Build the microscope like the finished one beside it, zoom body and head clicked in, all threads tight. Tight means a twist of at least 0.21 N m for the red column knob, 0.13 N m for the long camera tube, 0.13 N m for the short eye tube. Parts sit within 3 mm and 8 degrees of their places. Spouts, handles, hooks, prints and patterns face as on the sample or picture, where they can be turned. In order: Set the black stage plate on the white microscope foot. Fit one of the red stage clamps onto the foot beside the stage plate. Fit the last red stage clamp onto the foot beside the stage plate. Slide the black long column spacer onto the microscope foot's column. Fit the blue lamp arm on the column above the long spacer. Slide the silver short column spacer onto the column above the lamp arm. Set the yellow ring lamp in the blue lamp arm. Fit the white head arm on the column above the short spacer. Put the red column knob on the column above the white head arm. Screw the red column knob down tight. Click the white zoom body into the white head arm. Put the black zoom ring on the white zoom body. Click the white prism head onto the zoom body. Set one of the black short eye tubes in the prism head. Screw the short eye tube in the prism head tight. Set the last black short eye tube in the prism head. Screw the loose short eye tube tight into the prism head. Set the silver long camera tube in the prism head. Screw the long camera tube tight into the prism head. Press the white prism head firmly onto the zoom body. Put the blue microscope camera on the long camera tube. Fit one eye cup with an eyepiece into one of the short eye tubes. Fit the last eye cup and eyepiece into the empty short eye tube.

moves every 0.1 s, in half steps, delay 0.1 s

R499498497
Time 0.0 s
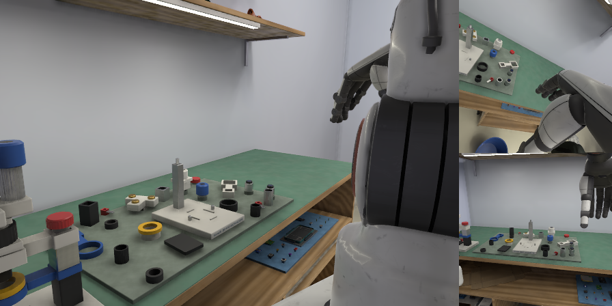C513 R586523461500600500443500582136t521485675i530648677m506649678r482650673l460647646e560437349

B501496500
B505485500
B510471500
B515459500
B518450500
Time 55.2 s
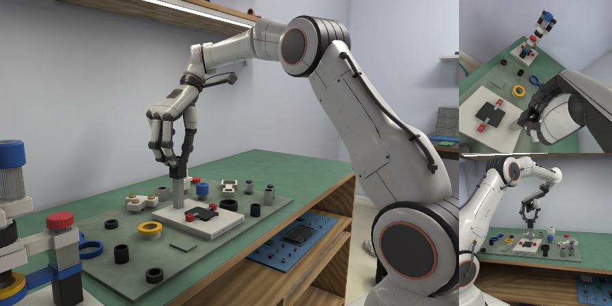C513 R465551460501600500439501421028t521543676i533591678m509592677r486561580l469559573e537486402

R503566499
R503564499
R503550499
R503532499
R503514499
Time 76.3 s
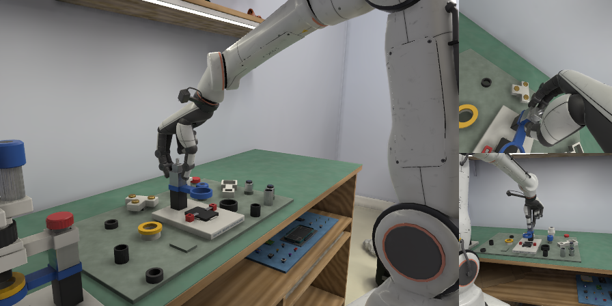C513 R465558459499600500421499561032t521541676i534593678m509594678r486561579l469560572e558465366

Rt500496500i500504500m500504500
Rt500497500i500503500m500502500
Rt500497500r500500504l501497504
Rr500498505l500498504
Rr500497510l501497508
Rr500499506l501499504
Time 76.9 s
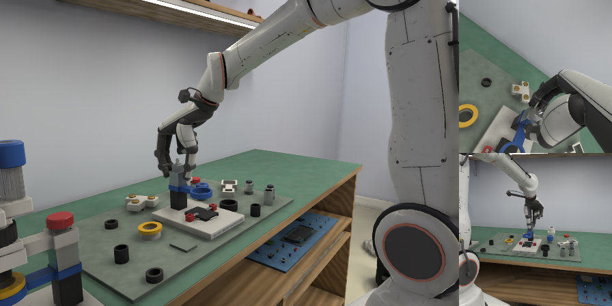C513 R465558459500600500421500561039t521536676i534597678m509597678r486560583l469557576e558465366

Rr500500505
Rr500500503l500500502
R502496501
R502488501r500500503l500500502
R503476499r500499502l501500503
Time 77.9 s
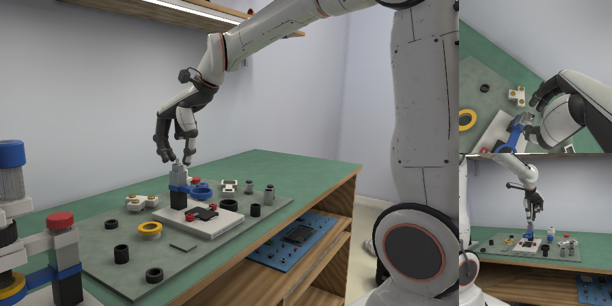C513 R465547459499600501420499560046t521533676i534601678m509600678r486557594l470556584e559465364

R482496445500474500500m500503500
R477512432499468502500
R475526423497462501500
R475546421498462499500
R475562423498462499500
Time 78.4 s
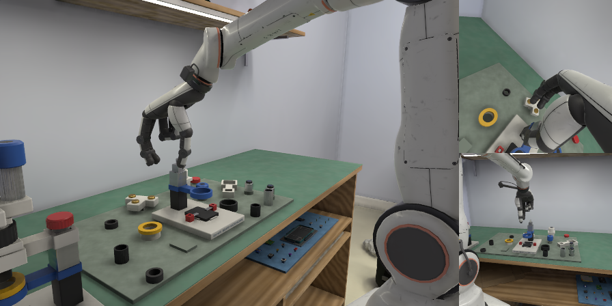C513 R460547444500600501407499537061t521526676i534608678m509608678r486557594l470556584e561464360

R479576433497468501500
R484584445497474501500
R490580462497482501500
R496570482
R501552492499498502500
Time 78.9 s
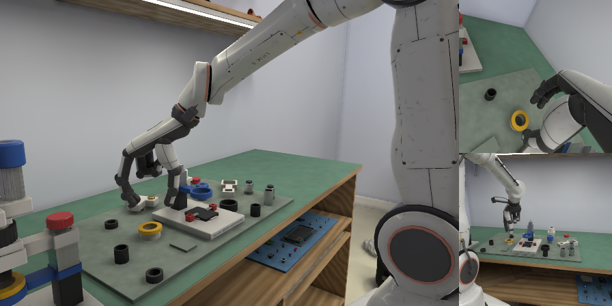C513 R454567427501600501401501510061t521526676i534608678m509608678r486557594l470556584e558465363

R501530498
R502512501
hold
hold
hold
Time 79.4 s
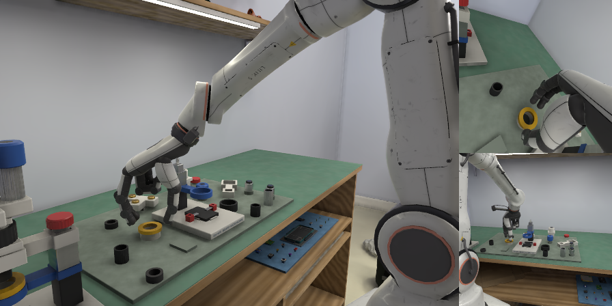C513 R454576426500600501400500509061t521526676i534608678m509608678r486557594l470556584e555466365

R503502499
R501508498
R501516498
R503522499t500503500i500497500m500497500
R502518501t500505500i500495500m500495500
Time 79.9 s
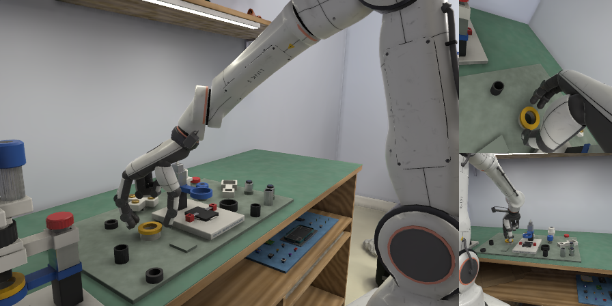C513 R454578426500600501400500509061t521526676i534608678m509608678r486557594l470556584e555466365

R502512501i500495500m500495500
Rt500504500i500495500m500495500
Rt500503500i500495500m500496500
Rt500503500m500497500
Ri500498500
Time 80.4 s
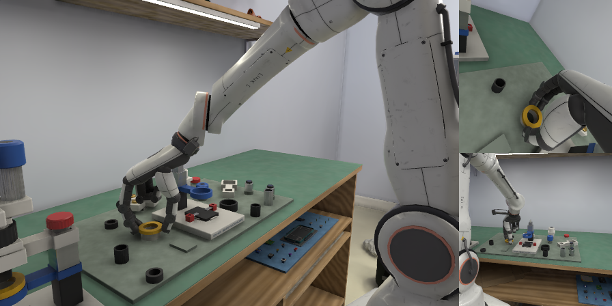C513 R454581426500600501400500509048t521531676i534600678m509600678r486557594l470556584e553466366

Rt501511498i499495499m500495498r500501497l500500498
R502490501499498502500t502519496i499491498m500492497r500500496l501500496
R504478501t502519496m500492497r500500496
R509460505498492499500i499490498m500491498r500500496l501501496
R516444510499486497500t501517497r500500496l501501496
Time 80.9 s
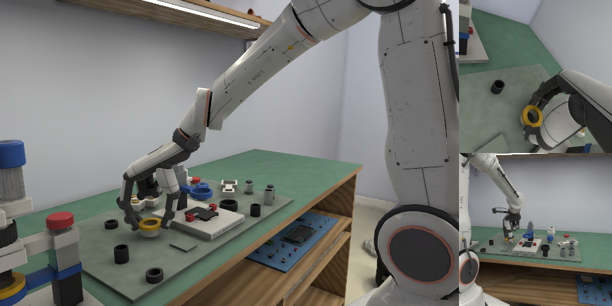C513 R454578426499600500400499508044t522534676i534599678m509599677r486557590l470556581e554466366

R524430517499478497500t501516497i499491498r500500496
R531422522497470497500t501514497i499493498m499493498r500501496l500501497
R535428527497466497500t501512498i499494499m499494499r499501496l500501497
R537442528495464496500t500509498i499495499m500495499r499501496l500501497
R537460526495464496500t500508499i499496500m500496499r499501497l500501497
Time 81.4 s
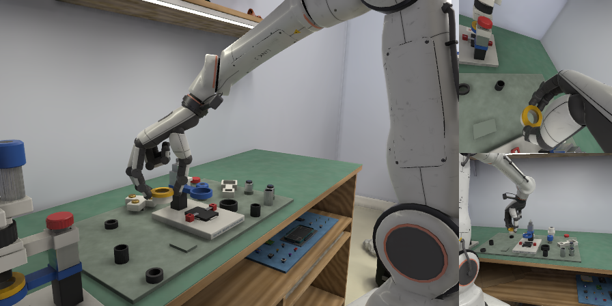C513 R461559432501600500402501482044t522533676i534599678m509599678r486558583l470558575e556466366

R535476527495466496500t500507499i499496499
R535488527495464496500t500507499m500497499r500502498l500501498
R535498527495464496500t500506499i500497499r500502499l500500499
R535500525495464496500l500500501
R537500526493464495500t500507499
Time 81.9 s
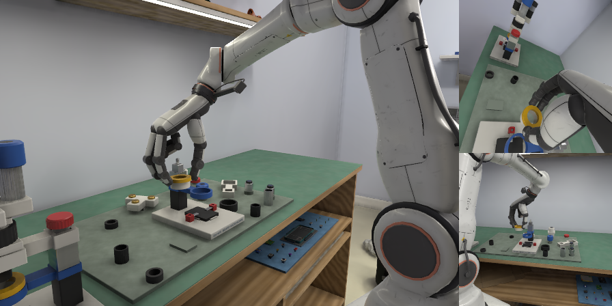C513 R471555439504600498413502450045t521532677i534599678m509599678r486560580l469559572e552469377

R537500526493464495500t500508499r500501500l501500500
R535502525495466496500
R532506524495468496500r499501499
R527510520494472498500
R521514514496480499500
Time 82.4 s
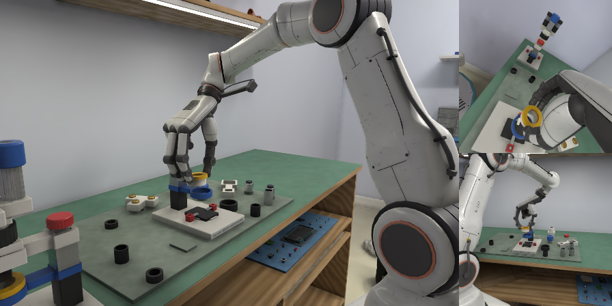C513 R480555446506600495434501425045t521532677i534599678m509599678r486561580l469559573e547474389

R513514507499488497500t501506499
R508508503
hold
hold
hold
R499502497
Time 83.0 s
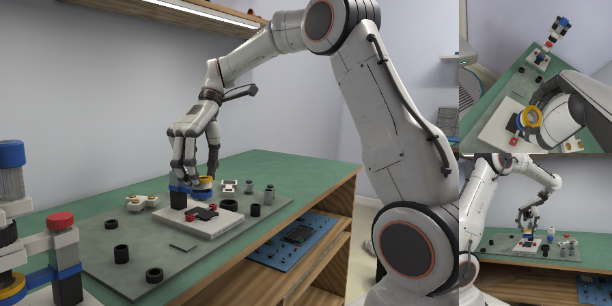C513 R482558447508600495440500420045t521532677i534599678m509599678r485561580l469559572e545477393

R499506496502500501500
R499508496
R501508498
R500506500501500503500
R499504502
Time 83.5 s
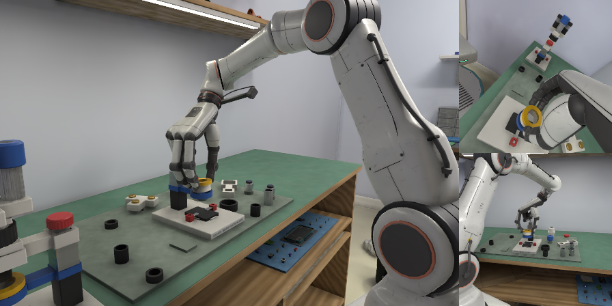C513 R482560447508600496440501420045t521532677i534599678m509599678r485561580l469559572e544477393

R503502499504500506500
R506504496507500509500
R506504494509500512500
R506506496507500509500
R505510498504500506500
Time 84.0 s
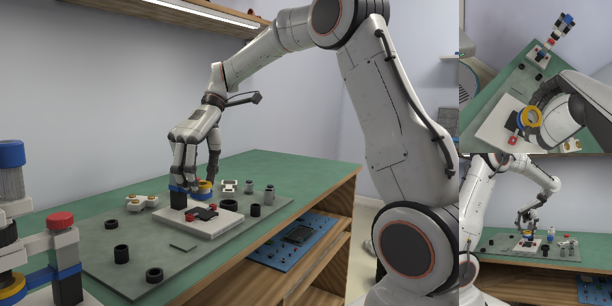C513 R482561447501600500440501420045t522532677i534599678m509599678r485561580l469559572e547474389

R503514499
R503508499
hold
Rt499507499
hold
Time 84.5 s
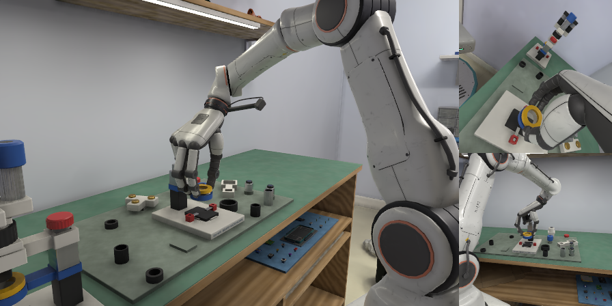C513 R482564447499600502440501420045t522532677i534599678m509599678r485561580l469559572e548474388

Rt500506499i499497500
Rt500502500i500499500m500499500
Rt501499500i500501500m500501500l500500501
Rt500499500i500501500l500500501
Rt500498500i500502500m500502500l501500500
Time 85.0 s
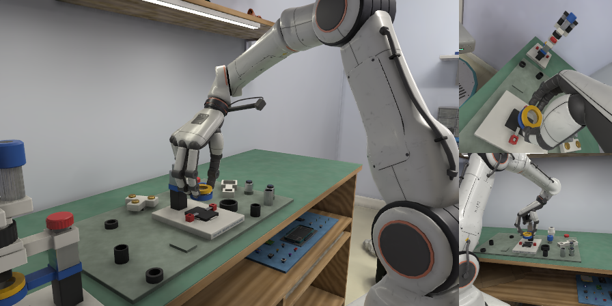C513 R482564447499600502440501420047t521531677i534599678m509600678r485561580l469559573e548474388

Rt500498500i500503500m500503500l501500500
Rt500495500i500506500m500506500r500499502l501499501
Rr500498506l500499502
Rt500497500r500498505l501497507
Rr501496506l501499505
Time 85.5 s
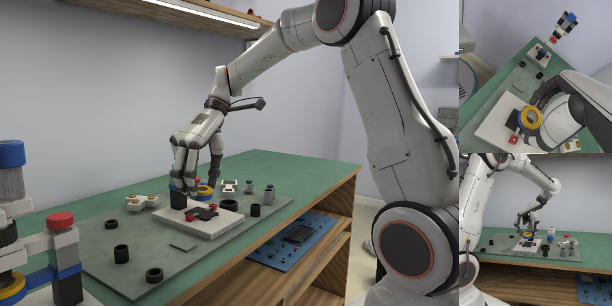C513 R482564447499600502440501420058t521527677i534605678m509606678r485560582l469558574e548474388

Rr501498507l501499503
Rr500499506l501500502
Rr500501505l500500502
Rl500500502
Rl500500502
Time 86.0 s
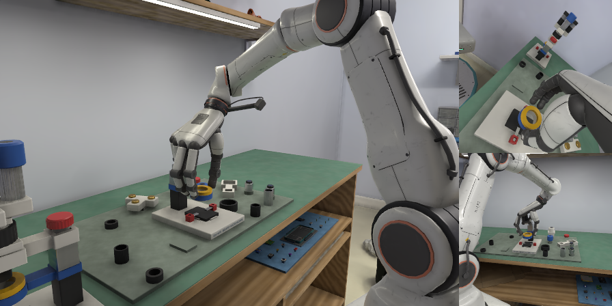C513 R482564447499600502440501420059t521526677i534606678m509606678r486557592l469556580e548474388

R503492499l500500502
R502482501t500504500i500496500m500497500l501499503
R504466506500504500500t500506500i500494500m500495500
R507456515500510500500i500494500m500495500
R514458533500518500500t500501500i500499500m500499500
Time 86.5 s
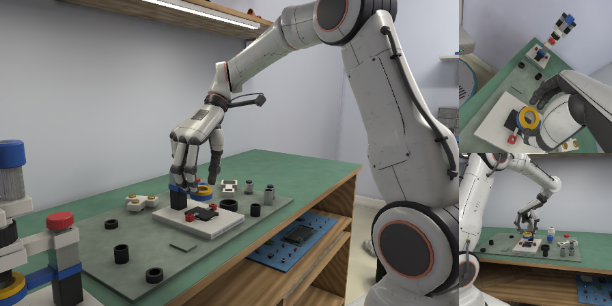C513 R482560448499600502439501421053t521529677i534603678m509604678r486557594l470556584e548473388

R520472545498526499500t500507499i499496499m500497499r500500499l500500499
R522486557498532499500t500502500i500499500m500498500r499500500l500500501
R525496562500534500500t500504499i500497499m500497499l501500500
R526498564502536501500t500499500i500501500m500500501r500500501l500500501
R526498564502536501500t500499500
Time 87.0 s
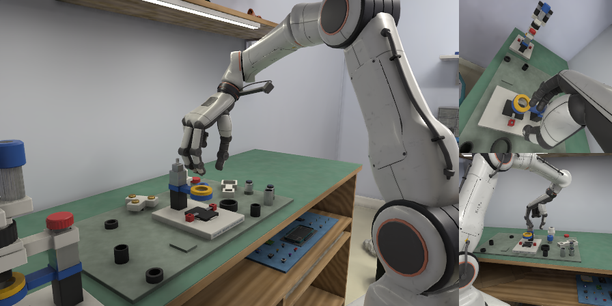C513 R487554461500600500421500439043t522534676i534599678m509599678r486557593l470555585e551474391

R525502566502536501500m500501500
R524510564502536501500
R525522562502536501500
R526538564502538501500
R524554564502536501500
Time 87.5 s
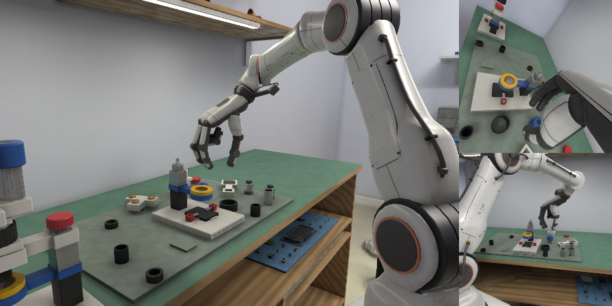C513 R493556479500600499405500470045t521534676i533599678m509600678r486557594l469555585e554477397

R523566561503534499500
R522570552504530499500
R516562540504524501500
R510544525504516501500
R507528511
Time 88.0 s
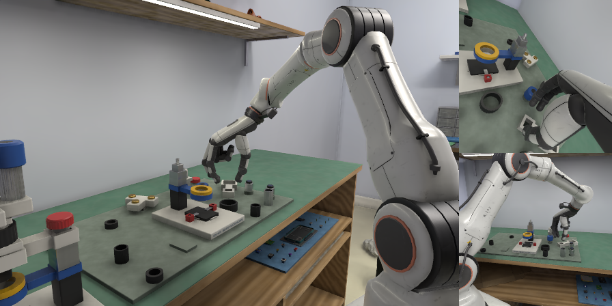C513 R499573495500600499400500500045t521534676i533599678m509600678r486557594l469555585e556481404

R504510501504502499500
hold
hold
hold
R499504497
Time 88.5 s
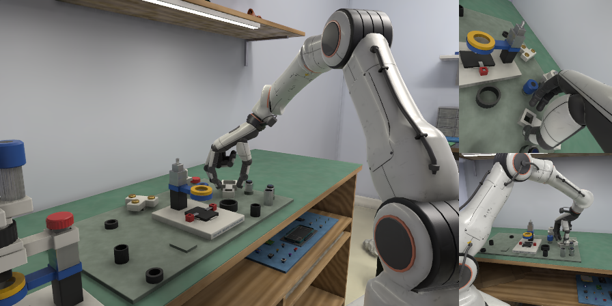C513 R500577496500600500400500503045t521534676i533599678m509600678r486557594l469555585e556482405

R499510497
R499520497
R500526500t500502500i500498500m500498500
R500522500t500508500i500493500m500492500
R501514498t500501500i500501500m500500501
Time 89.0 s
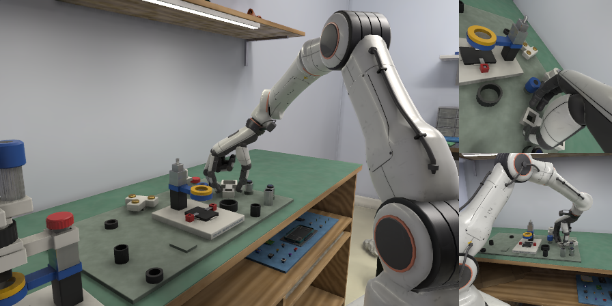C513 R499581496500600500400500503044t521534676i533599678m509600678r486557594l469555585e555482406

R501506498t501510498i500496499m500496499r500500498l501500498
Rt502523493i499490497m500491496r500500496l501501496
Rt503537487i498481495m499482493r500500496
Rt503537487i498481495m499482493r500500496l501501496
Rr500500496l501501497
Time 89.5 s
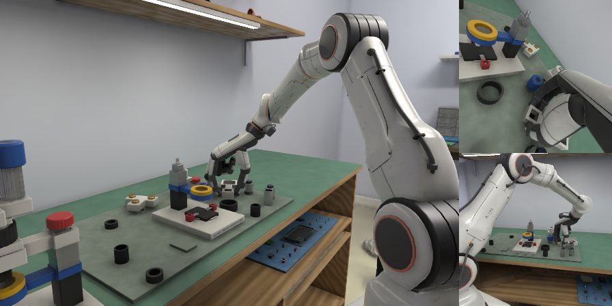C513 R499583496500600500400500503031t522542675i534595677m509594677r486557591l470556581e555483406

Rr500500496l501501497
Rr500501496l500501497
R501496498r500501496l500501497
hold
Rr499501496l500501497
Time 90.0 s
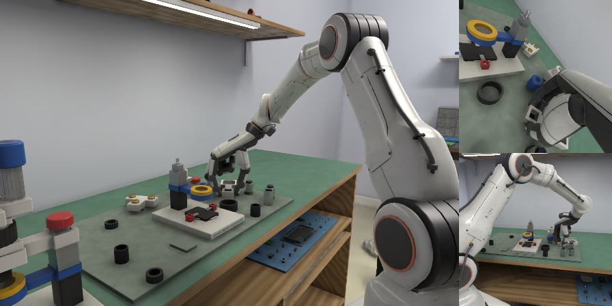C513 R499583496500600500400500503031t522542676i534594677m509594677r486558585l470558576e555483406

hold
hold
R501488498r500502498l500501498
R499476497500504500500
R494456494500510500500
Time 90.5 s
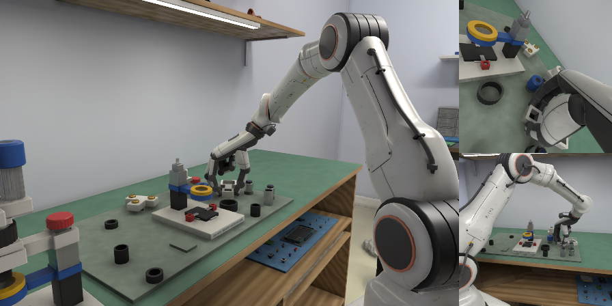C513 R499583496500600500400500503031t521542676i534594677m509594677r486559581l469559573e555483406

R490438488502518501500
R487422483502526501500
R484416479502532501500
R480414478503534499500
R480412478501534498500
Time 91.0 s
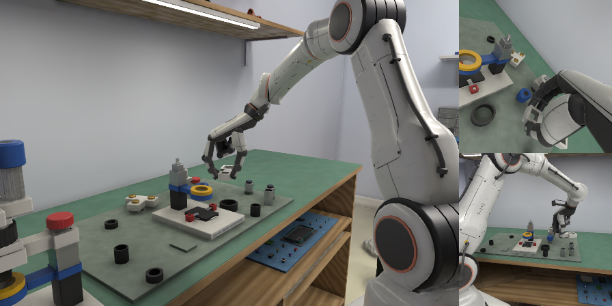C513 R496566493500600500403500523031t521542676i534594677m509594677r486560579l469560572e557475394

R481414476500534500500
R481420476502536501500
R481434476502536501500
R482450479502536501500
R482470479501536498500
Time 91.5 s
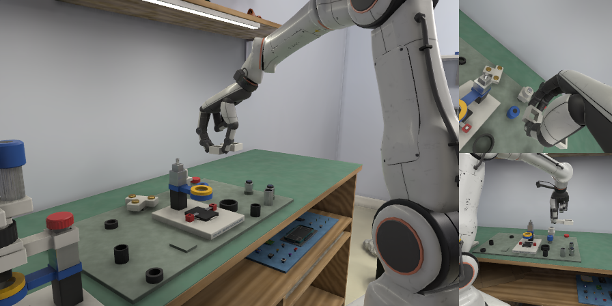C513 R491545487499600500416499555031t521542676i534594677m509594677r486560579l469560572e559468377

R480482478501536498500
R480492478502534501500
R481496476502536501500
R481496476501536498500t505535487i497481494r499501500
R481494476501536498500
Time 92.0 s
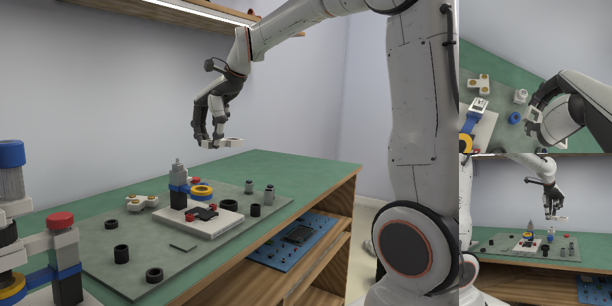C513 R485541481499600501440499580031t521542676i534594677m509594677r486560579l469560572e560466368

R482498479500536500500
R482496479500536500500
R481496476501536498500
R481496476501536498500
R483498477501536498500
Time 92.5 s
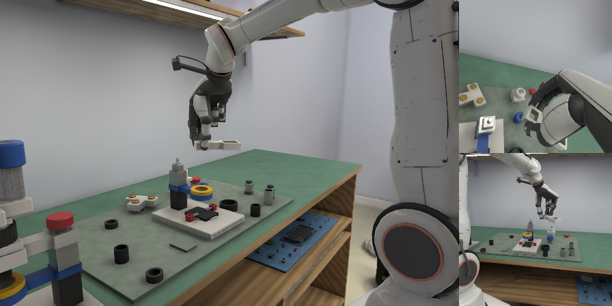C513 R480541475499600501471499596031t522542676i533594677m509594677r485561580l469560572e559465364

R482498479499534497500
R480498478498536499500
R480498478498536499500
R483498477499536497500
R483498477499536497500
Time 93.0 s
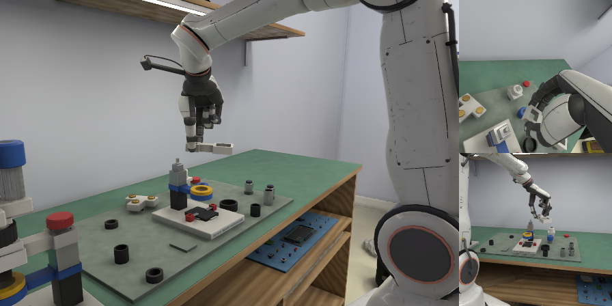C513 R474541470499600501505499600031t522542676i533594677m509594677r485561580l469560572e554466366

R481500476498536499500
R480500478498536499500
R482498479497536497500
R483500477497536497500
R484504479498532499500
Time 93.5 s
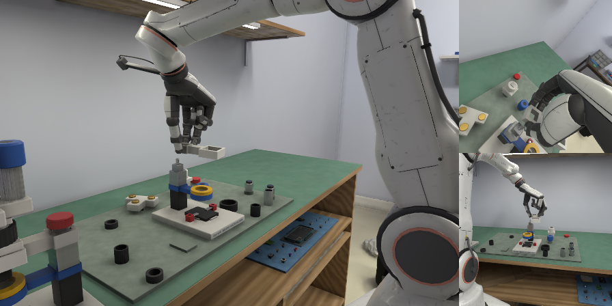C513 R469540464499600502540499592031t522542676i533594677m509594677r485561580l469560572e545469370

R487508483498526499500
R492510487496518499500
R496512492496512499500
R501506496
hold
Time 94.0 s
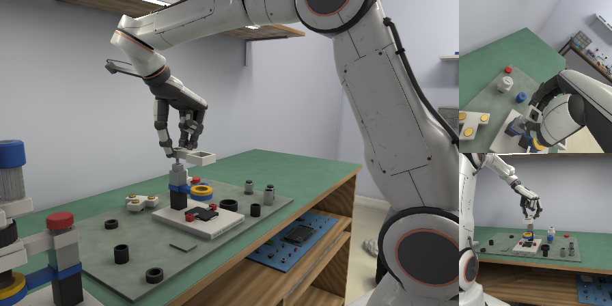C513 R465543460499600502559499581031t522542676i533594677m509594677r485561580l469560572e537472373

hold
R503498499
hold
hold
R504498499498500499500
hold
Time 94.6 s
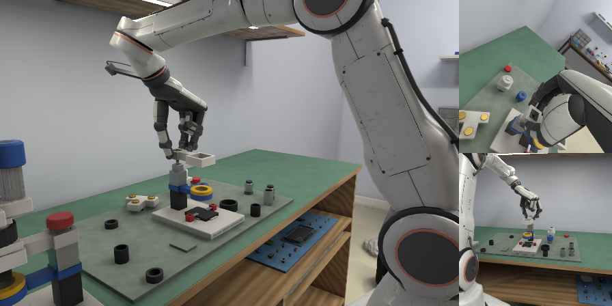C513 R465544460499600501559500580031t522542676i533594677m509594677r485561580l469560572e536472373

R504498499
hold
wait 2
R501502498497498497500
R501508498496498494500
R501512498498498495500
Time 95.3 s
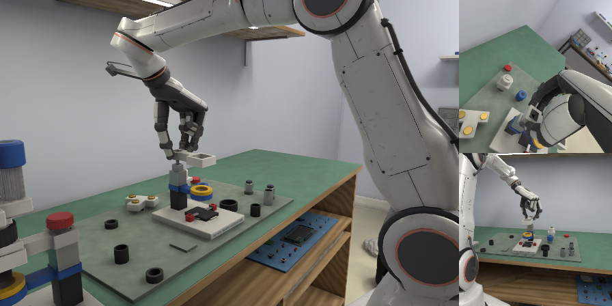C513 R465544459500600500559500581031t522542676i533594677m509594677r485561580l469560572e536472373

R501512498499500497500
R503512499
R503512499
R504512499
R503514499
